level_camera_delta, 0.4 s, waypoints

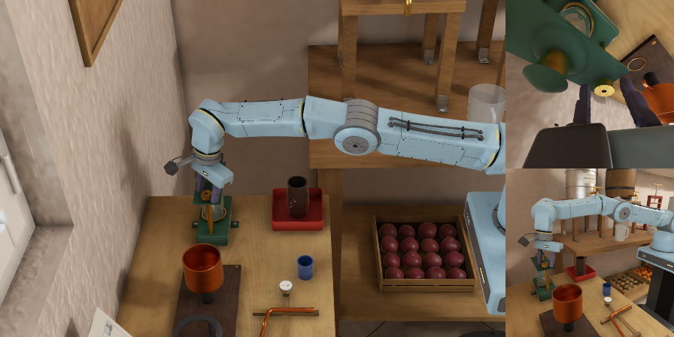R -186 1053 1252, -21 98 -4, 70 11 -71, 40. Camera 1224, -4 62 78, 100 6 0

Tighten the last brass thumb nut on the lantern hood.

R495499483531406499500
